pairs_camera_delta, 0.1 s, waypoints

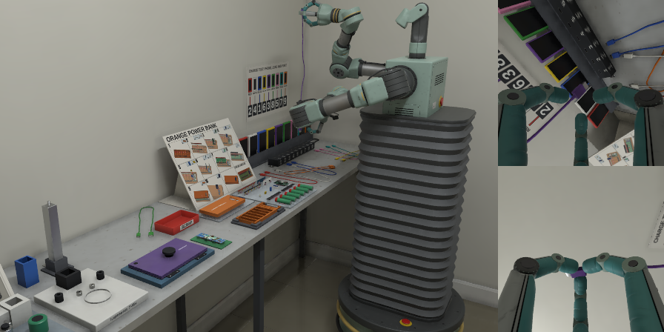R 233 -675 2133, -84 -23 49, -32 94 -12, 12, tips 0 -13 133, 11 5 132, -15 8 134. L 262 -189 2262, -59 48 65, 49 85 -19, 36, tips 0 26 132, 23 -13 132, -23 -13 132. Base. Camera 679, 0 -96 -29

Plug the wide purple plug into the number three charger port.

R: position x=+1 y=+0 z=+0 rotation rx=+0.1 ry=+0.1 rz=-0.2 grip=-11 thumb thumb_x=+0 thumb_y=+7 thumb_z=-4 index index_x=-9 index_y=-4 index_z=-6 middle middle_x=+13 middle_y=-7 middle_z=-8 | L: position x=-12 y=+11 z=+13 rotation rx=+1.0 ry=+3.4 rz=+2.5 grip=+1 thumb thumb_x=+0 thumb_y=+0 thumb_z=+0 index index_x=+0 index_y=-1 index_z=+0 middle middle_x=+0 middle_y=-1 middle_z=+0 | base forward=+0 left=+0 turn_left=+0.0
